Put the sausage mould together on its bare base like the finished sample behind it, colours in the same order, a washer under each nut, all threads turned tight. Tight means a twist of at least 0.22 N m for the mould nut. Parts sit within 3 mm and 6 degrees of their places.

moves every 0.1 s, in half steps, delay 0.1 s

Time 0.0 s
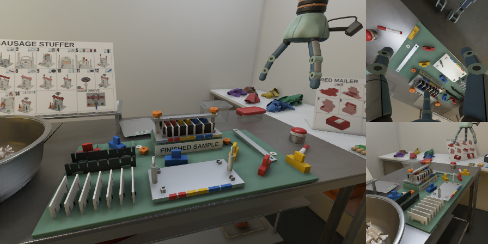C520 R574516373499600500411500455142t500418647i571541647m429541647e600439290

hold
B502502499
B506506498
B512512496
B518518494
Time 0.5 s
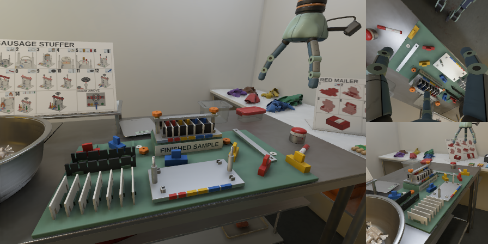C520 R573516374499600500411499455142t500418647i571541647m429541647e599439291

B523524493
B528528492
B531531490
B533533489
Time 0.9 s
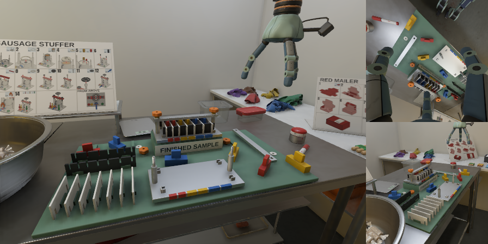C520 R560516379499600500410499457142t500418647i571541647m429541647e586439295

B534534489
B534534489
B532532489
B530530490
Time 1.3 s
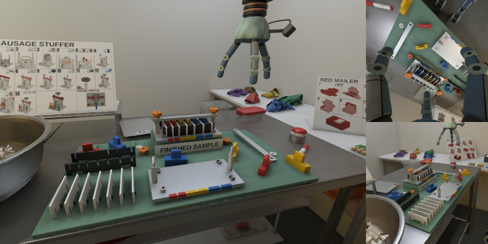C520 R543516388499600500408499460142t500418647i571541647m429541647e567439302

B526527492
B522523493
B517517494
B511511496
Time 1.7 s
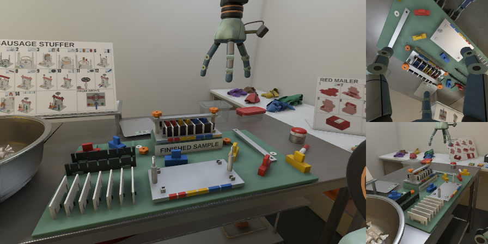C520 R531516394500600500407500462142t500418647i571541647m429541647e552439309

B505505499
hold
hold
hold
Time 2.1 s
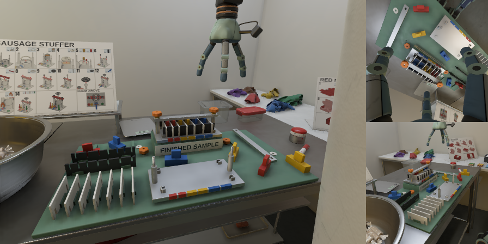C520 R529516395499600500407500463142t500418647i571541647m429541647e548439310

hold
R488506498500496500500t500502500i498499500m502499500
R479512494500490500500t500512500i490494500m510494500
R471516492500486500500i490494500m510494500
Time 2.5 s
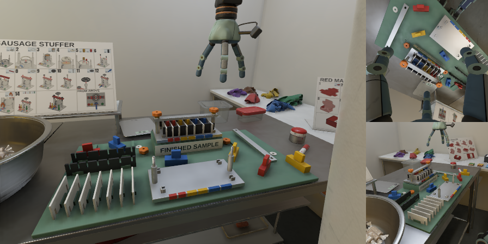C520 R528517395499600500408500461142t500420647i569540647m431540647e548439310

R465520492500484500500t500510499i491495499m509495499
R458526491500482500500t500507499i491495499m509495499
R453528488500478500500t500505500i490495500m510495500
R449528487500476500500t500505500i489494500m511494500
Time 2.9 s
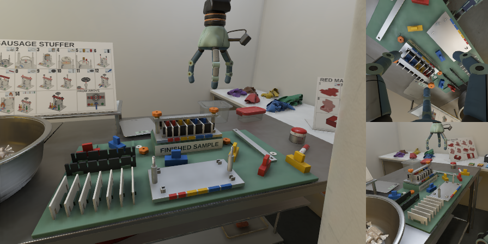C520 R519522393500600500414500449114t500434646i556532646m444532646e546440311

R446530487500476500500t500506500i489494500m511494500
R446532487500476500500t500508500i490494500m510494500
R446532487499476502500t500509500i490494500m510494500
R446530487499476502500t500509500i490494500m510494500
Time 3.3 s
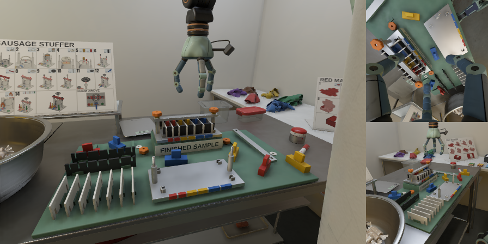C520 R507529390500600500425500434089t500442646i543525647m457525647e543441313

R448530488502476501500t500509500i490494500m510494500
R447530485502476501500t500508500i490494500m510494500
R447532485500476500500t500512500i490494500m510494500
R446532487500476500500t500512500i490494500m510494500
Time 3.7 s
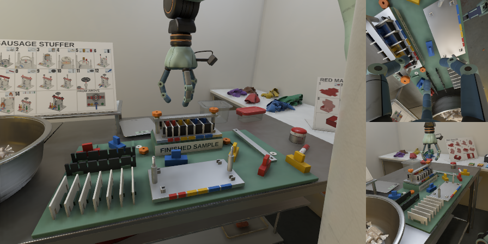C520 R496536387500600500439500421063t500453646i531518647m469518647e539443315

R446530487499474502500t500512500i490494500m510494500
R446530487499474502500t500512500i491495500m509495500
R448530488500476500500t500512500i495497500m505497500
R448530488500476500500t500512500i496498500m504498500
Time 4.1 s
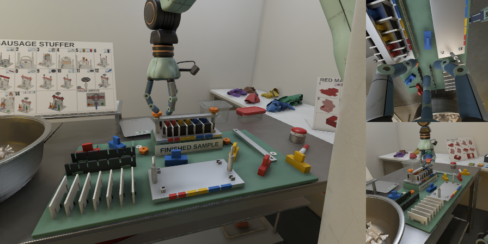C520 R483543384500600500455500411035t500469647i520512647m480512647e533445319

R446530487500476500500t500503499i494497498m506497498
R446530487502476501500t500511495i482490491m518490491
R448530488500476503500t500504499i495497498m505497498
R449532487499476502500t500512496i489494494m511494494
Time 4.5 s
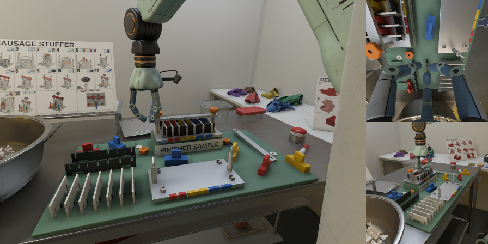C520 R472549381500600500473501404010t500481644i508505642m492505642e526449322

R446532487500476500500t500498503i510505505m490505505
R446532487500476500500
R446532487500476500500
R448532488500478503500
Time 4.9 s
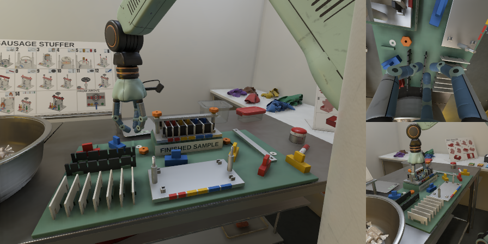C520 R460557378501600500491500400020t500481646i515508646m485508646e518454325

R448532488500476503500
R449532487500476500500
R449532487500476500500
R452532489500478500500
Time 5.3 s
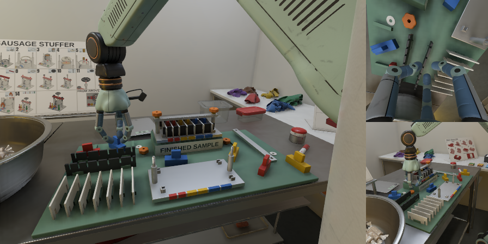C520 R448564375500600500509500400024t500480647i517510647m483510647e510460326

R456530490500482500500
R464526491500484500500
R472524493500488503500
R481520495500492503500
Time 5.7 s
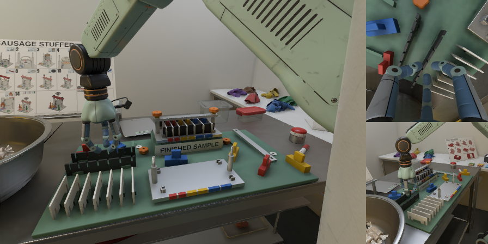C520 R439570373501600500523500403024t500480647i517510647m483510647e503467328

R490516497500496500500
R496508499500498500500
R500504500
hold
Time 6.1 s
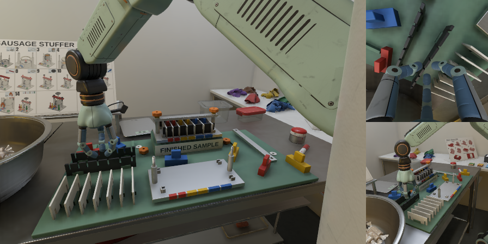C520 R437573372500600500526500403024t500480647i517510647m483510647e501469328

hold
hold
R498510496
R496520492500500503500
R498526493
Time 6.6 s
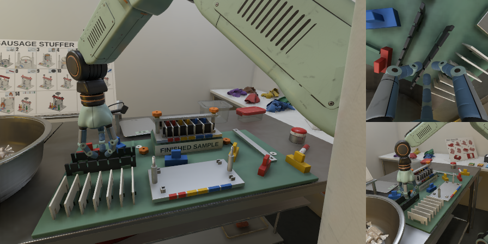C520 R437574372500600500526500403024t500480647i517510647m483510647e501469328

R500526497
R500526500
R500524500
R500514500
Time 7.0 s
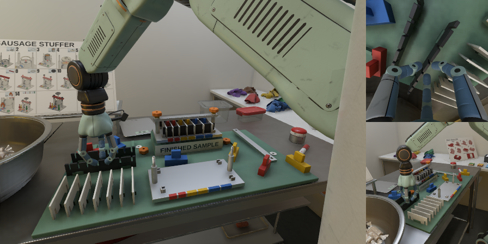C520 R437580371499600500526500403024t500480647i517510647m483510647e499471329

hold
hold
Rt500505500i495497500m505497500
hold
Rt500505500i495497500m505497500
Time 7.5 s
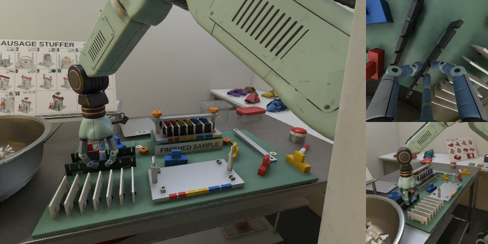C520 R437581371499600500526500403022t500481647i516509647m484509647e499472329

Rt500505500i494497500m505497500
Rt500505500i495497500m505497500
Rt500501499i494497499m506497499
Rt500500499i493496499m501500499
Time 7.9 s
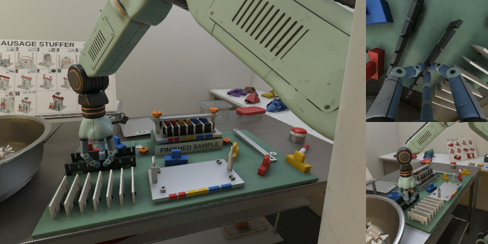C520 R437581371499600500526500403010t500487647i511506648m489506648e499472329

Rt500504499i496497498m504497498
Rt500509497i495496496m506495496
Rt500511496i490493493m511493494
R500496500t500511495i489492492m511493493
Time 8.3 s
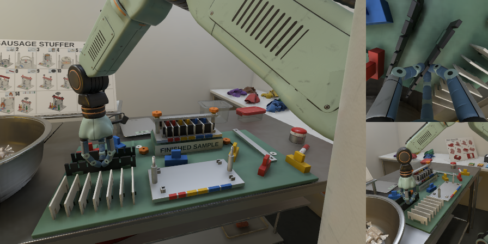C520 R437581371499600500526500403005t500487647i507505647m492505647e499472329

R501472498
R508444499
R533430498m509493494
R560432500
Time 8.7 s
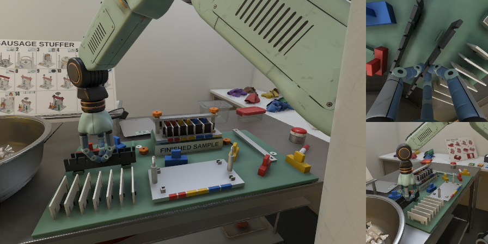C520 R437575371499600500526500403003t500488647i506505646m494505646e501469328

R585456500
R602484498500500500500
R607498499
R608500498
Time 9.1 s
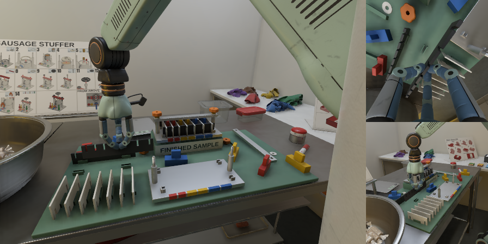C520 R455566371498600500526501403003t500488647i506505646m493505646e514456324

R608500498
R608500498
R608500498
R607502499
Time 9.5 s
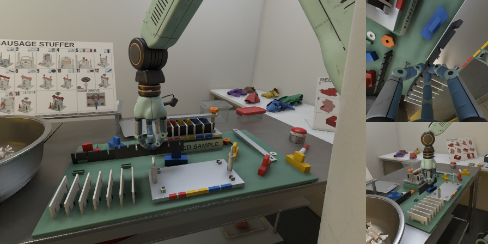C520 R479566370498600501526501403003t500488647i506505646m493505646e527448320

R605508498
R595518498
R564532498
R528540500
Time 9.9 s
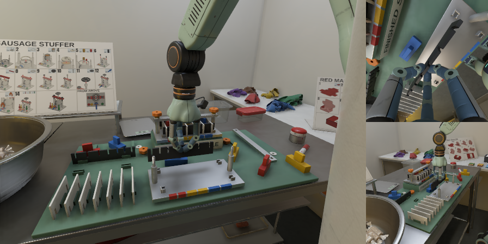C520 R502568370498600501526501403003t500488647i506505646m493505646e537444317

R507528501
R503510500
hold
hold
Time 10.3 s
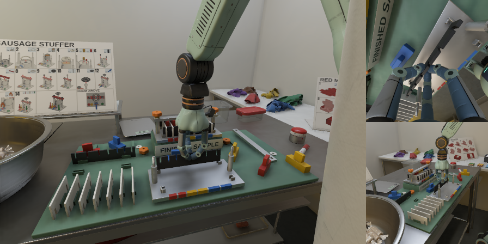C520 R505574370499600500526501403003t500488647i506505646m493505646e536445320

hold
hold
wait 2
R500500503507500504500
R501502506516500505500
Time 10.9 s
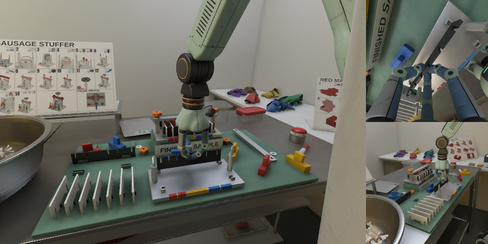C520 R506573370499600501526501403003t500488647i506505646m493505646e536445320

R500506503
R500510500
R500512500
R500512500
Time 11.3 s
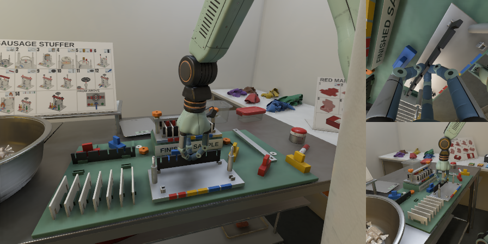C520 R506575371496600508526508404003t500488647i506505646m493505646e537444319

R500510500
R500500500
hold
R500500500
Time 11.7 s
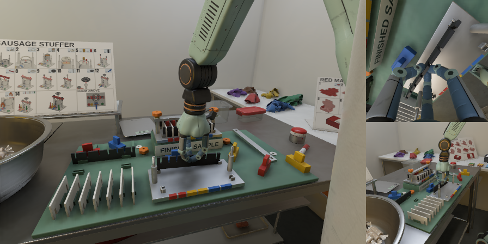C520 R506576371496600508526508404003t500488647i506505646m494505646e536445320

hold
hold
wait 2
R503500500
R504500501
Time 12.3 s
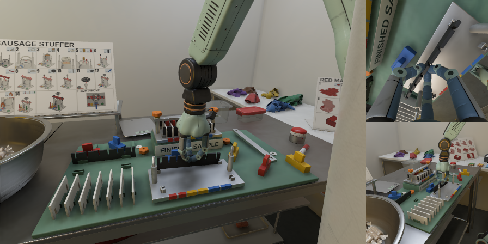C520 R506576371496600508526508404003t500488647i506505646m494505646e536445320

R504502501
R502506501
R500508500
R501506498
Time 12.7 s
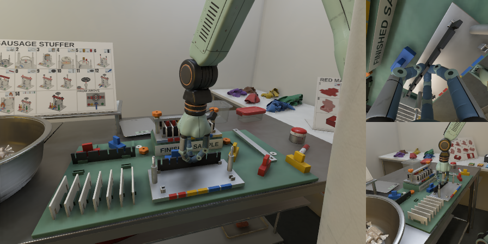C520 R506577371496600508526508404003t500488647i506505646m493505646e536445320

R503504500
Ri491493494m510493494
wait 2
Rt500506497i495495497m506496497
Rt500501499i499499499m501499499
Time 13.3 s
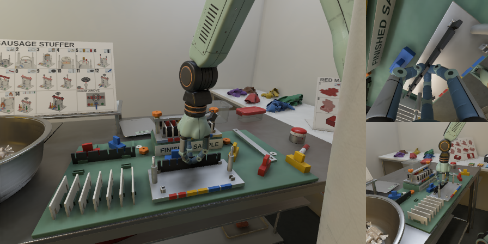C520 R506577371496600508526508404003t500488647i505505646m493505646e536445320

Rt500498500i502501500m499501500
Rt500496500i503502500m497502500
Rt500493500i508504500m493504500
Rt500492499i510504500m491504500
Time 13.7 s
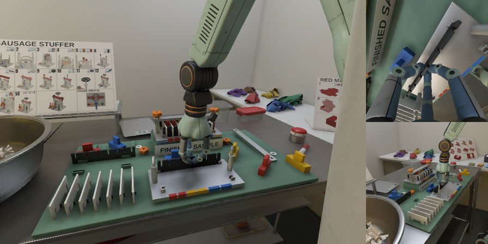C520 R506578371496600508526508404009t500484647i508507646m491507646e536445320

Rt500496499
Rt500500499
R498490499t500501500
R497466500
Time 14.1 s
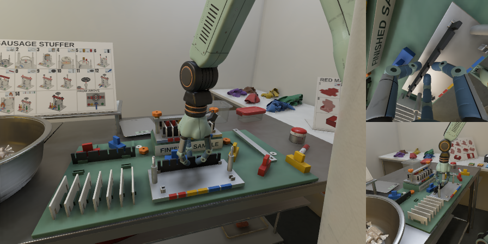C520 R506577371496600508526508404024t500479646i517510646m483510646e536445321

R486450504
R456450510
R425460516497500500500
R410482519496500499500
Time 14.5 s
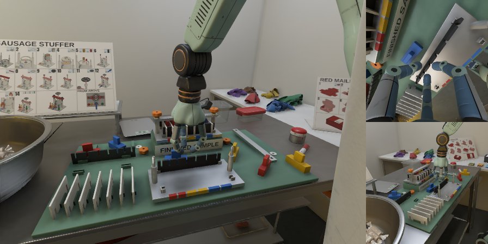C520 R500567372496600508525508404025t500480646i517511646m483510646e538443316

R403496521
R401500523498500499500
R404500522497500500500
R403500521497500500500
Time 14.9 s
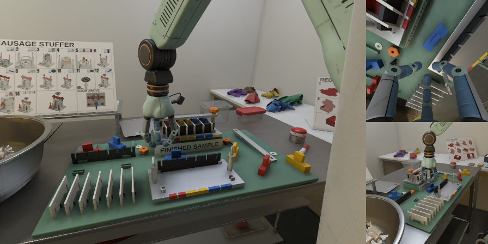C520 R478566377498600505526506403025t500480646i517511646m483510646e528448321

R401500523497500500500
R400500521497500500500
R400500521497500500500
R401500523
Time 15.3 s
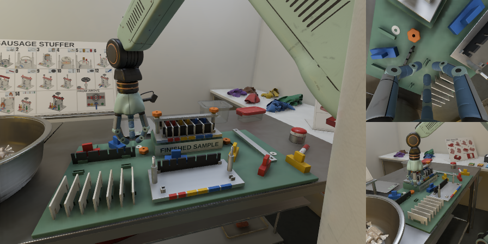C520 R456566381499600502526503403025t500480646i517511646m483510646e515458328

R404506522497500500500
R411520520
R428534516
R457542509
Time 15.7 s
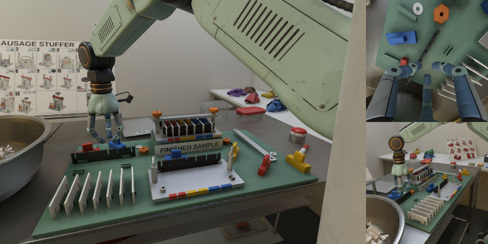C520 R436569386499600500526500403025t500480646i517511646m483510646e502473333

R486538504
R497520503
R500506500500502500500
hold
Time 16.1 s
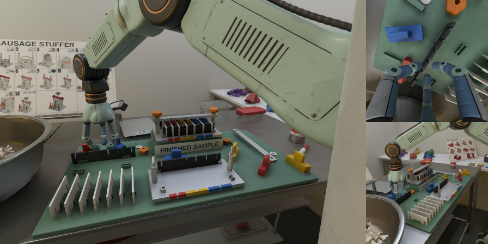C520 R432575387499600500526501403025t500480646i517511646m483510646e497480335

hold
hold
R500510500
R498524499
R498528499
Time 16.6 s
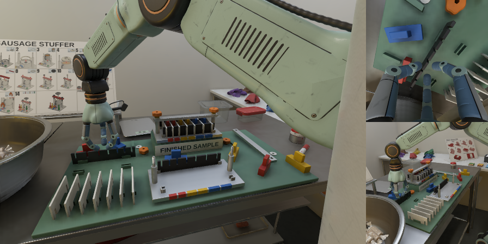C520 R432576386499600500525501403025t500480646i517511646m483510646e497481335

R498526499
R500516500
hold
hold
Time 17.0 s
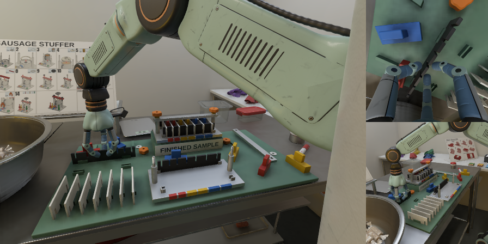C520 R432581386499600500525501403025t500480646i517511646m483510646e495483336

R500500500
Rt500505500i497497500m504497500
hold
Rt500505500i497498500
Rt500505500i496498500m504498500
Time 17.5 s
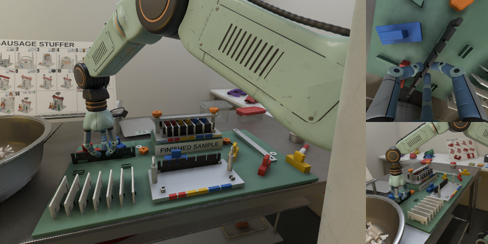C520 R432581386499600500525501403017t500484647i515508646m486508646e496483336

Rt500505500m504498500
Rt500505500i496498500m504498500
Rt500499500i496498500m504497500
Rt500499500i501500500m505496500
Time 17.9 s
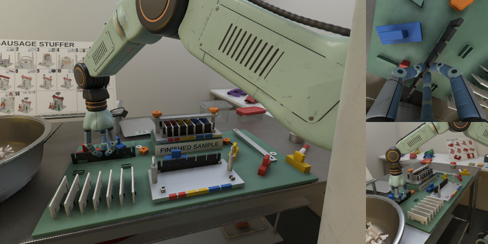C520 R432581386499600500525501403010t500488647i512507647m489507647e496483336

Rm505496499
Rt500501499i502500500m506496499
Rt500505498i495497498m505497497
Rt500508496i490495495m508495494
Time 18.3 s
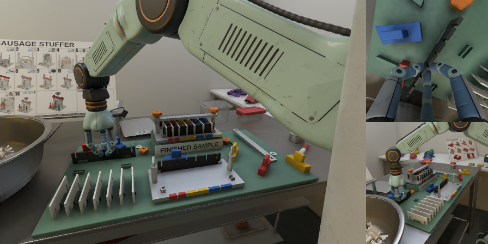C520 R432581386499600500525501403009t500486647i512507647m493505648e496483336

R500496500t500511495i488493494m510493492
R500470500500502500500i491494495
R504440498500506500500i493495496
R518414491500520500500m508492494
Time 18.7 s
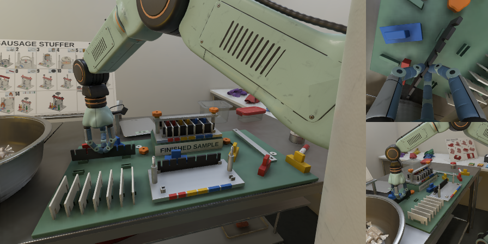C520 R432577386499600501524501403003t500488646i508505645m495505646e496482336

R533402485500536500500
R549416478499554502500
R559440476497566500500
R563462474498570499500
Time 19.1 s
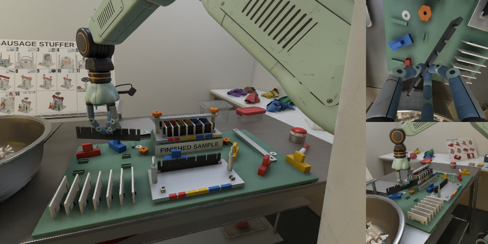C520 R440558382498600501491501400003t500488646i508505645m495505646e504468331

R563478474498570499500
R561488473498570499500
R560494474498572499500i494494496m507492494
R560498474500572500500
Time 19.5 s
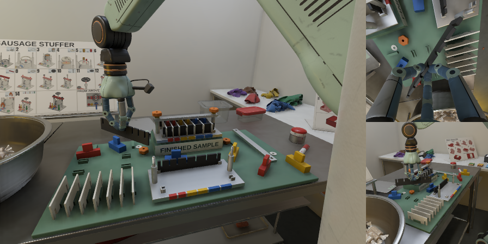C520 R454554377499600501441500419003t500488647i508505645m495505646e515456325

R563500474500570500500
R561500473498570499500
R561500473498572499500
R561500473498572499500
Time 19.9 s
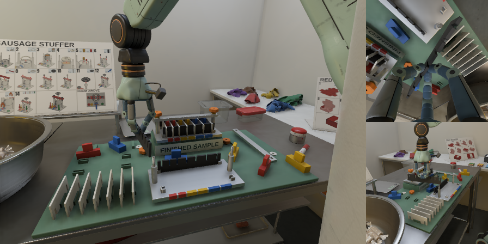C520 R468554371499600501408499462003t500488647i508505645m495505646e524449319

R560500474498570499500
R563498474500572500500
R563498474500570500500m506491495
R561500473500570500500
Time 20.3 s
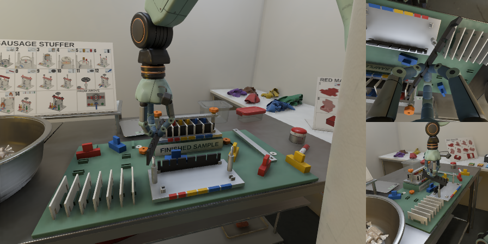C520 R482553365499600501401499515003t500488647i508505645m495505646e533443313

R560502474498572499500
R561506473497572500500i492495495m509493494
R560510474500570500500
R561518473500572500500
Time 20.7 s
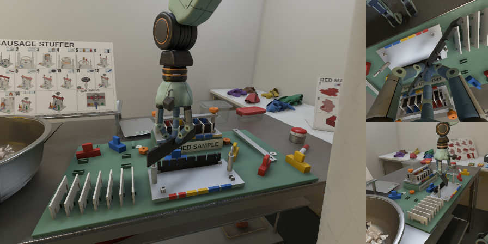C520 R495555359499600501423499564003t500487647i507505645m495505646e541439307

R561530473498572499500
R556552476498564499500
R545568480500552500500
R527564489500532500500
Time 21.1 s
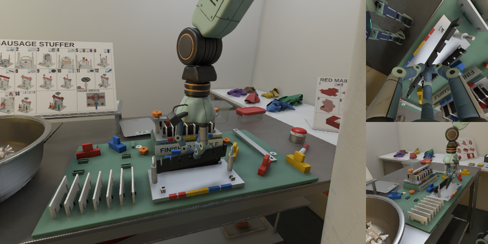C520 R508564354499600501464499593003t500488647i507505645m495505646e545438304

R511550496500514500500
R501528498
hold
R501500498
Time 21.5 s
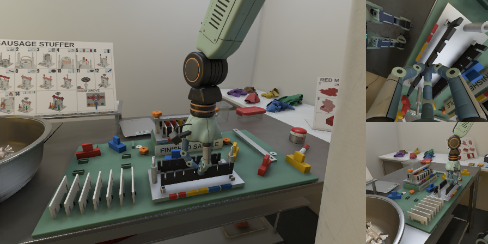C520 R510573353499600501475499597003t500488647i507505645m495505646e541440309

hold
hold
hold
hold
R500502503496500499500
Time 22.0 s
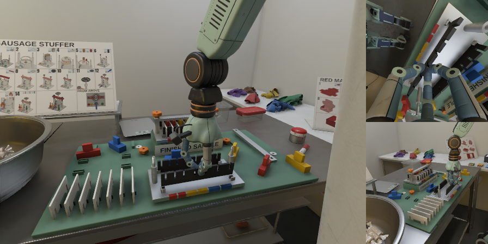C520 R510573353499600501474499597003t500488647i507505645m495505646e541440309

R502504504486500499500
R503508503484500497500
R502510501
R500510500
